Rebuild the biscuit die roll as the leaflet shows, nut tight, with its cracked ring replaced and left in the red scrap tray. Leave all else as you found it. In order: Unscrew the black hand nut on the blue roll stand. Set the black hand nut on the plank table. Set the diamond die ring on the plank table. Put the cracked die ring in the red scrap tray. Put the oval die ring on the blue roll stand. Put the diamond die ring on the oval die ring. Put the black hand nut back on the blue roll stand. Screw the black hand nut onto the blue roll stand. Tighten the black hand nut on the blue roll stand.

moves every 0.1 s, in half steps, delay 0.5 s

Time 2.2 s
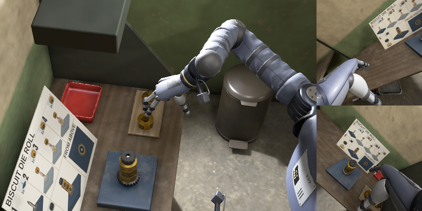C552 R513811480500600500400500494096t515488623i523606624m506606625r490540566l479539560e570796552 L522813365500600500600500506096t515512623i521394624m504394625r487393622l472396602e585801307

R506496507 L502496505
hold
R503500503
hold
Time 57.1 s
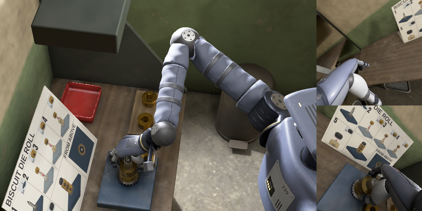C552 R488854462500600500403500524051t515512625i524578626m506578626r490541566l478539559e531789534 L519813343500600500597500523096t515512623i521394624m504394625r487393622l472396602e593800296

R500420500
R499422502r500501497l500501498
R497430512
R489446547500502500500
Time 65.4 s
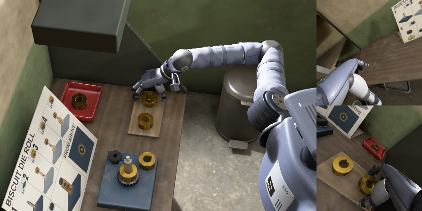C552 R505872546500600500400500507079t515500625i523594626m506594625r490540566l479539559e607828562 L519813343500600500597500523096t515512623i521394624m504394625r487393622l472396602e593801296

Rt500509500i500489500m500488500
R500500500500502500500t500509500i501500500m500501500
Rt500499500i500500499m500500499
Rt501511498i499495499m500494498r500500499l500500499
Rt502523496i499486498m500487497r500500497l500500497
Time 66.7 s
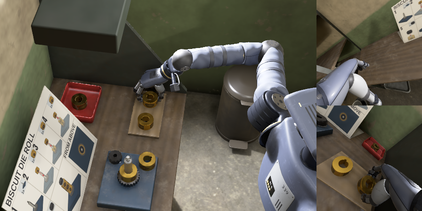C552 R505872546500600500400500507048t515514624i524578625m506577625r490540562l479539556e607828562 L519813343500600500597500523096t515512623i521394624m504394625r487393622l472396602e593801296

R500494500l500501498
R500470500r500501499
R498440495e490498502
R495418472500508500500e472494505
R489406443500516500500r499501499l500501500e454484511
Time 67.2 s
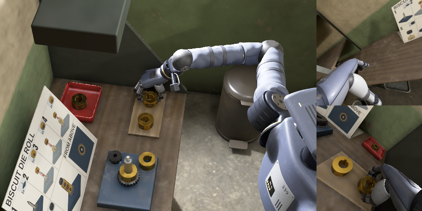C552 R505872546500600500400500507048t515514625i524578625m506576625r490540559l479540553e607828562 L519813343500600500597500523096t515512623i521394624m504394625r487393622l472396602e593801296

R483416417500524500500e431468514
R478432397500532500500e406452512
R478442389500534500500e385438506
R478444389500534500500e370426495
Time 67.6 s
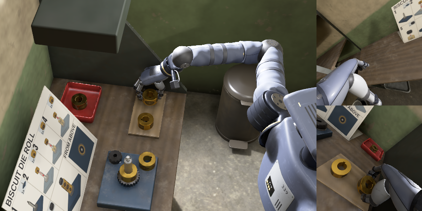C552 R505867546500600500400500507048t516514625i524578625m506576625r490541557l478541551e607828562 L519813343500600500597500523096t515512623i521394624m504394625r487393622l472396602e593801296

R478446389500534500500
R476444388500534500500
R476444388500534500500
R477448386500534500500
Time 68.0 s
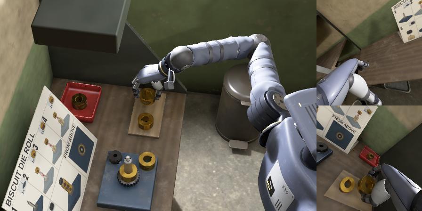C552 R502850530500600500403500524048t516514625i524578625m506576625r490542556l478542551e593822564 L519813343500600500597500523096t515512623i521394624m504394625r487393622l472396602e593800296

R477456384498534499500
R476470381498534499500e396406387
R477486384500534500500e418400376
R480496394500530500500e441408377
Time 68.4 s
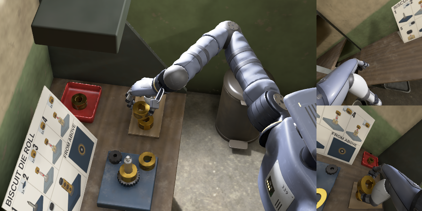C552 R497839506500600500412500547048t516514625i524578625m506576625r490542556l478542551e564804560 L519813343500600500597500523096t515512623i521394624m504394625r487393622l472396602e593801296

R485502418500524500500t501533492r500501499e459442402
R488502445499516502500e477464432
R494502474499508502500e492476462
R498498490e503482484
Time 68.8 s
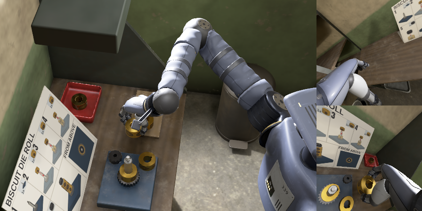C552 R492831481501600500427501568048t516514625i524578625m506576625r490542556l478542551e538785540 L519813343500600500597500523096t515512623i521394624m504394625r487393622l472396602e593801296

Re504490495
hold
hold
hold
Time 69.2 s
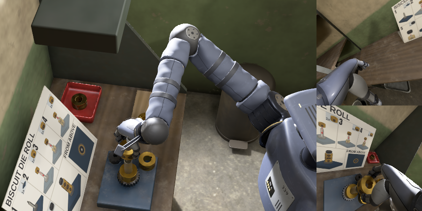C552 R489831463500600500440500580048t515514625i524578625m506576625r490543556l478542551e529771518 L519813343500600500597500523096t515512623i521394624m504394625r487393622l472396602e593801296

R502514501498498499500
R504532500498496499500
R504542502
R500540500
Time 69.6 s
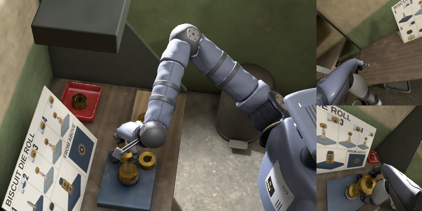C552 R488832462500600500441500581048t515514625i524578625m506576625r490543556l478542551e529769516 L519813343500600500597500523096t515512623i521394624m504394625r487393622l472396602e593801296

R500540500
R503542499
R501542498e489512491
R501540498
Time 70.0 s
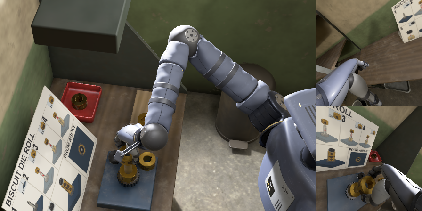C552 R489836462500600499440501580048t515514625i524578625m506576625r490543556l478542551e528770517 L519813343500600500597500523096t515512623i521394624m504394625r487393622l472396602e593801296

R501534498
R501528498
R501516498
Rt504533491
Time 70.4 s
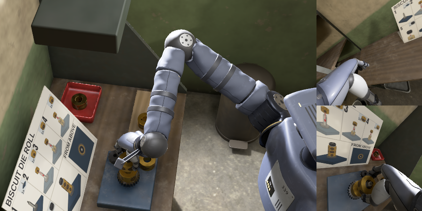C552 R489846462500600499440501580048t514514625i524578625m506577625r490543556l478542551e526775516 L519813343500600500597500523096t515512623i521394624m504394625r487393622l472396602e593801296

hold
hold
R501500498500498500500t503526495i498486498m500487496
Rt501509499i499495499m500495499
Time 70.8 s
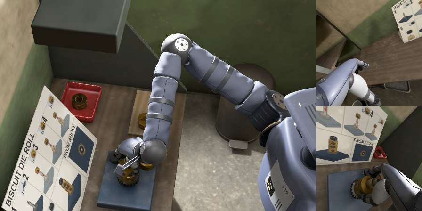C552 R488853462500600499440501580048t514514625i524578625m506577625r490543556l478542551e524778515 L519813343500600500597500523096t515512623i521394624m504394625r487393622l472396602e593800296

R500500500500498500500t500499500i500501500m500501500
R500496500t500498500i500502500m500502500
R502474501t500497500i500503500m500503500
R502448501500502500500t500497500i500504500m500504500
R500416500t500490500i500511500m500511500r500498504l501498503e524462506
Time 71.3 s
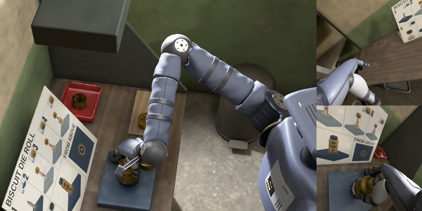C552 R488854462500600500439500579048t514514624i523578625m506577625r490543556l478542551e523778515 L519813343500600500597500523096t515512623i521394624m504394625r487393622l472396602e593800296

R505400504500498500500t501488500i500513500m501513500r500499504l500499503e531456513
R528408527500482500500t501491500i500508500r500498507l501498505e548468551
R552438552501462498500t501497500i500503500r500500504l500499503
R564492568501452498500r500500503
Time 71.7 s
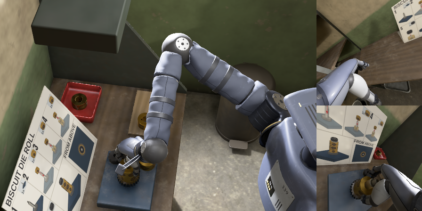C552 R488850462500600500439500579055t514511624i523581625m505580626r490543556l478542551e524777515 L519813343500600500597500523096t515512623i521394624m504394625r487393622l472396602e593800296

R563542566500452500500r500500502l500500502
R541580541500468500500r500500502
R517596516r500500502e501544524
R504584502501498498500l501500502e486526503
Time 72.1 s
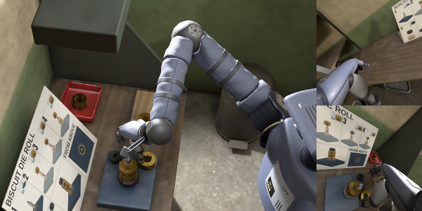C552 R492831465500600500432500574079t515499625i524594626m506593626r490541562l478540555e531770521 L519813342500600500597500523096t515512623i521394624m504394625r487393622l472396602e593800296

R501558498r500499501e485514494
R502530501500500500500r500499501
R502512501
R500502500
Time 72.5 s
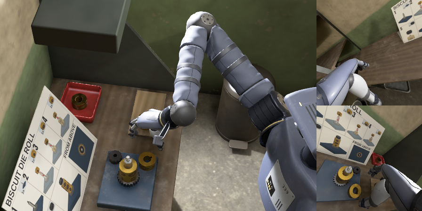C552 R503841477500600500415500552079t515500625i524594626m506594626r490541564l478540558e542780541 L519812343500600500597500523096t515512623i521394624m504394625r487393622l472396602e593801296

hold
hold
hold
R500514500
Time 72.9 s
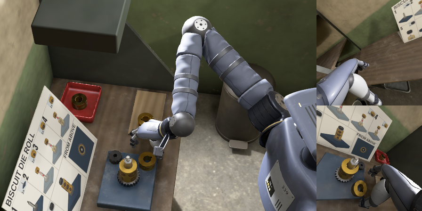C552 R503852477500600500414500552079t515500625i524594626m506594626r490540566l479539559e540784541 L519813343500600500597500523096t515512623i521394624m504394625r487393622l472396602e593801296

R500532500e489522500
R500542500e487534501
R500544500e486532498
R500544500e487522495
R500540500
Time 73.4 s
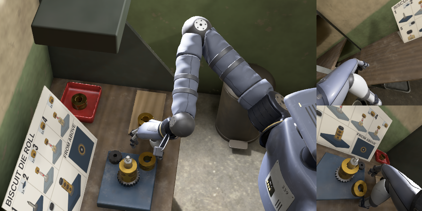C552 R503852477500600500414500552079t515500625i524594626m506594626r490540566l479540559e540784541 L519813343500600500597500523096t515512623i521394624m504394625r487393622l472396602e593801296

R500528500
R500518500e494518498
R500510500
hold
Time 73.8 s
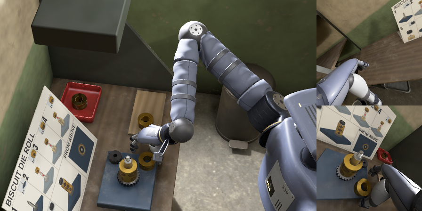C552 R503860477501600500414501552079t515500625i524594626m506594626r490540566l479540559e537789540 L519813343500600500597500523096t515512623i521394624m504394625r487393622l472396602e593801296

hold
hold
Rt500507500i500493500m500492500
R500500500500498500500t500511500i500489500m500488500
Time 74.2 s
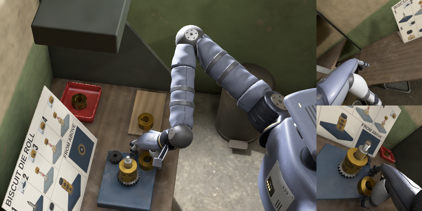C552 R503867477500600500414500552079t515500625i524594626m506594626r490540566l479540559e535793539 L519813343500600500597500523096t515512623i521394624m504394625r487393622l472396602e593801296

Rt500511500i500489500m500488500
Rt500510500i500489500m500488500
R500500500500502500500t500510500i500488500m500488500
Rt500499500i500489500m500496500
Rt500510499i500497499m500495498r500500499l500500499
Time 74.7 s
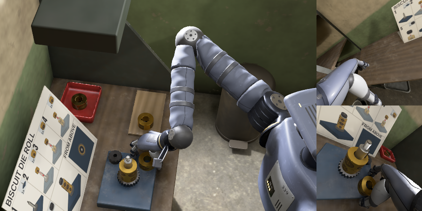C552 R503867477500600500414500552071t515503625i523590626m506589626r490540566l479540559e535793540 L519813343500600500597500523096t515512623i521394624m504394625r487393622l472396602e593801296

Rt502525496i499493498m499490496r500500497l500500497
Rt503536492i498489497m499486495
Rt503534492i498487497r500500497l501500497
Rt503535491i499483497m500482495r500500497
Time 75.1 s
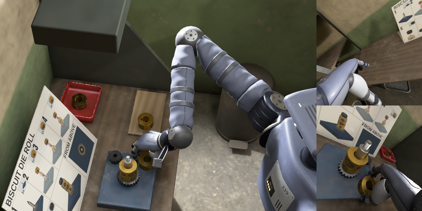C552 R503867477500600500414500552051t515512625i524577626m506577626r490540566l479540559e535793540 L519813343500600500597500523096t515512623i521394624m504394625r487393622l472396602e593801296

Rt502534491i499483497l501501498
R500482500r500500497l500500498
R500452500l500500498
R500414500r500501497l500500498
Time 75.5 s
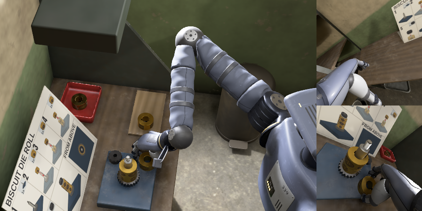C552 R503868477501600500414501552048t516514624i523577625m506577625r490540563l479540557e535793540 L519813343500600500597500523096t515512623i521394624m504394625r487393622l472396602e593801296

R500384500e529458514
R497372497500492500500e532452511
R491372490500482500500m500481494r500501498l500501499
R482396481500464500500
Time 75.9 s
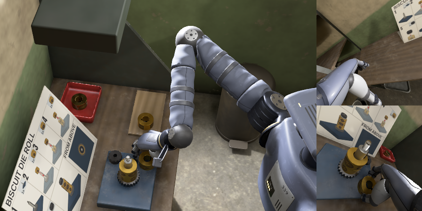C552 R503866477501600500414501552048t516514624i524577625m506577626r490540560l479540554e535793540 L519813343500600500597500523096t515512623i521394624m504394625r487393622l472396602e593801296

R471436470500444500500
R465470466500434500500r499502499l500501499
R463490465499430502500e510516513
R463500465499430502500e508516512
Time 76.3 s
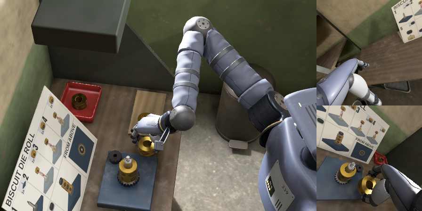C552 R502842476500600500412500548048t516514624i524577625m506577626r490541558l479540552e541786543 L519813343500600500597500523096t515512623i521394624m504394625r487393622l472396602e593800296

R465504466499432502500e501516507
R469504470499444502500
R479502478497458501500
R488500486497474501500
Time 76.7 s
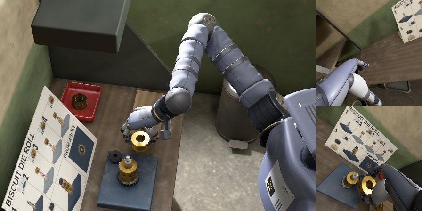C552 R496830470501600500400501510048t516514624i524577625m507577625r490543556l478542551e545784545 L519813343500600500597500523096t515512623i521394624m504394625r487393622l472396602e593801296

R494498493499488502500
R499498497500496500500
hold
hold
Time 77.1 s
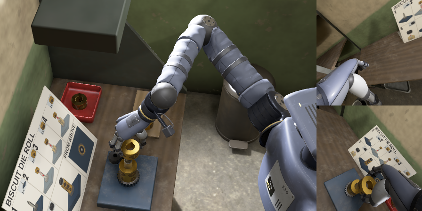C552 R489831463500600501406500465048t516514624i524577625m507577625r490543556l478542551e545787546 L519813343500600500597500523096t515512623i521394624m504394625r487393622l472396602e593800296

hold
R503512499499498502500
R503528499499496502500
R503536499
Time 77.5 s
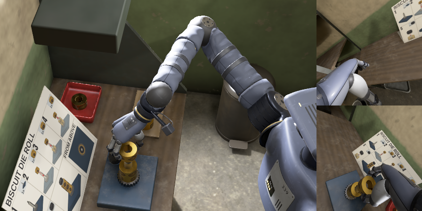C552 R488831462500600500410500457048t516514624i524577625m507577625r490543556l478542551e544788546 L519813343500600500597500523096t515512623i521394624m504394625r487393622l472396602e593800296

R500534500
R501534498
R501532498
R502530501
R502522501
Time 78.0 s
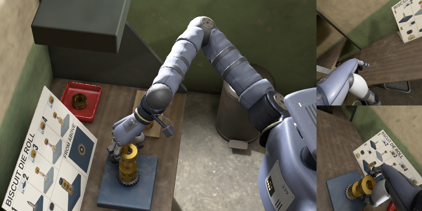C552 R488835462500600500410500456048t516514624i524577625m507577625r490543556l478542551e544789547 L519813343500600500597500523096t515512623i521394624m504394625r487393622l472396602e593800296

R503510499
R501500498
Re501492498
hold
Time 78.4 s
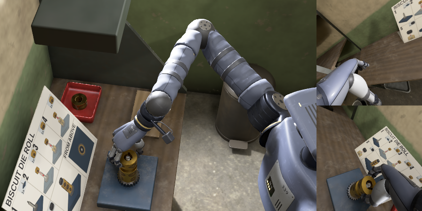C552 R488843462500600500410500455048t516514624i524577625m507577625r490543556l478542551e544792547 L519813343500600500597500523096t515512623i521394624m504394625r487393622l472396602e593800296

hold
R502500501500498500500t502526495i498487498m499486496
Rt500509499i499496499m500495499
R500500500500498500500t500499500i500501500m500501500
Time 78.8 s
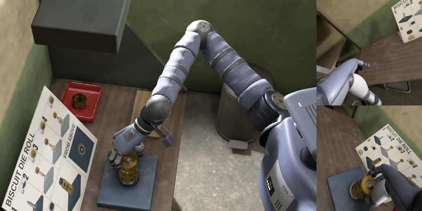C552 R488846462500600500410499456048t516514624i524577625m507577625r490543556l478542551e543793547 L519813343500600500597500523096t515512623i521394624m504394625r487393622l472396602e593800296

R500496500t500498500i500502500m501502500
R502472501t500497500i500503500m500503500
R499446502t500497500i500504500m500504500
R492424514500490500500t500491500i500510500m500510500r500498504l501498504
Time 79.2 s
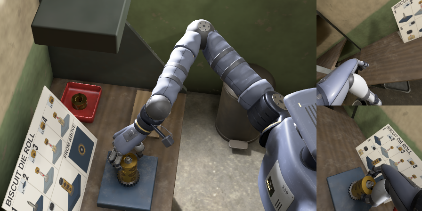C552 R488846462500600500411500455048t516514624i524577625m506577626r490543556l478542551e543793547 L519813343500600500597500523096t515512623i521394624m504394625r487393622l472396602e593801296

R483420530501474498500t500493500i500507500m500508500r500499504l500499503
R473444549501454498500t499496500r500498507l501498505
R464482565500440500500t499500500r500500504l500500503
R460526568500436500500r500500503l500500503
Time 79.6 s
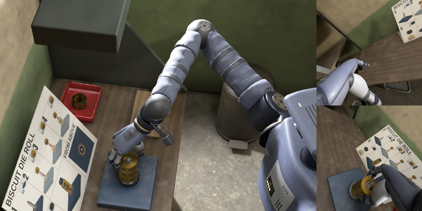C552 R488844462500600500411500454054t516511624i524580625m507580626r490543556l478542551e544792547 L519813343500600500597500523096t515512623i521394624m504394625r487393622l472396602e593801296

R463560562500440500500t500501500r500500502l500500502e503528508
R475590539499460502500r500500502e500524504
R489606517499482502500l501500501e500526504
R498594504r500500501l501500501e497520501
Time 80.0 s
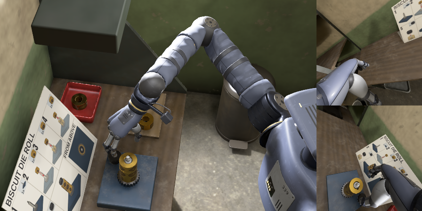C552 R485829468500600500421500439070t515504625i524588625m507589626r490541560l478540555e547792549 L519813343500600500597500523096t515512623i521394624m504394625r487393622l472396602e593801296

R502566501r500499501
R501536498l500499501
R501514498
hold
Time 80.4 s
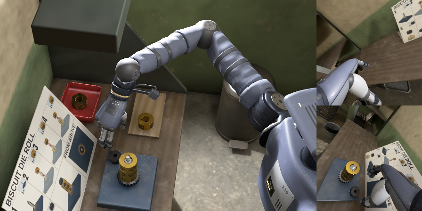C552 R477840480500600499451500413069t515504625i524588625m507589626r490541564l478540558e548798551 L519813343500600500597500523096t515512623i521394624m504394625r487393622l472396602e593801296

R502500501
hold
hold
R497518501
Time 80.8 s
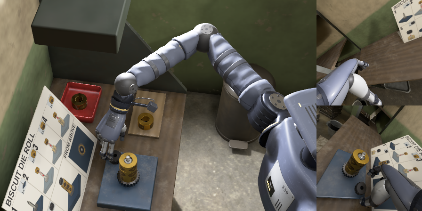C552 R477855480500600500453500412069t515504625i524588625m507589626r490540566l479539559e548801552 L519813343500600500597500523096t515512623i521394624m504394625r487393622l472396602e593801296

R497536503
R497546503
R497546501
R500538500
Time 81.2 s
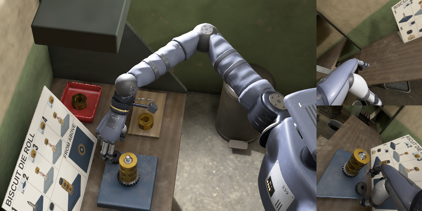C552 R477856480500600500453500412069t515504625i524588625m507589626r490540566l478539559e548801552 L519813343500600500597500523096t515512623i521394624m504394625r487393622l472396602e593801296

R500526500
R500514500
hold
hold
